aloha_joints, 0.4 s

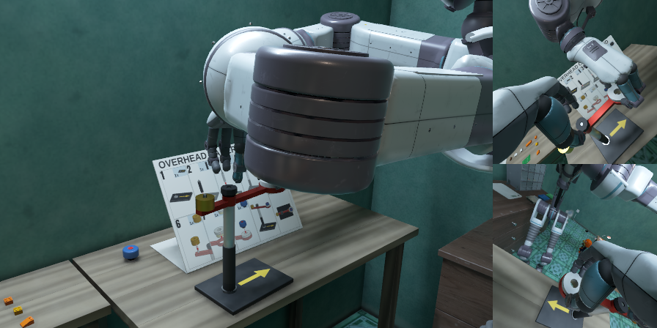R joints 124 18 -104 101 -45 74 90, 508 113 261, 0 0 -100, -95 31 0, 49, tips 21 23 153, 34 91 154, 9 92 154. L joints 140 79 -114 136 77 -56 32, 542 248 313, -1 0 -100, -86 50 1, 54, tips 21 -21 153, 34 -95 155, 9 -95 154. Torso joints 475. Camera 33 1043 627, 48 -82 -31, -86 -51 1
[2.452, 1.371, -1.981, 2.380, 1.348, -0.979, 0.565, 0.45, 0.021, -0.021, 0.153, 0.034, -0.095, 0.155, 0.009, -0.095, 0.154, 2.159, 0.309, -1.816, 1.761, -0.778, 1.299, 1.569, 0.41, 0.021, 0.023, 0.153, 0.034, 0.091, 0.154, 0.009, 0.092, 0.154, 0.475]

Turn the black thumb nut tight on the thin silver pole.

[2.452, 1.372, -1.981, 2.380, 1.348, -0.980, 0.565, 0.45, 0.021, -0.021, 0.153, 0.034, -0.096, 0.155, 0.009, -0.096, 0.154, 2.162, 0.314, -1.818, 1.775, -0.779, 1.278, 1.593, 0.29, 0.023, 0.040, 0.150, 0.033, 0.084, 0.153, 0.008, 0.084, 0.152, 0.475]
